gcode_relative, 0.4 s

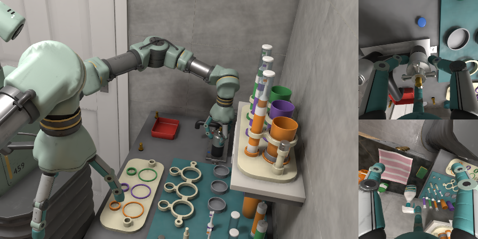R 360 -162 396, 0 0 -100, 0 100 0, 142, tips 0 -82 147, 71 41 147, -71 41 147. L 455 574 90, 0 0 -100, 54 -84 0, 45, tips 0 32 147, 26 -15 147, -25 -14 147. Base. Camera 669 -507 841, -28 80 -53, 93 37 7

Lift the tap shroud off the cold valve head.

T2 G91 G1 X-0.2 Y-0.2 Z32.7 A0.0 B0.0 C0.0 S25.7
T2 M100 (thumb) 0.0 -18.8 -5.9
T2 M100 (index) -22.3 13.6 -9.8
T2 M100 (middle) 18.1 10.4 -9.9
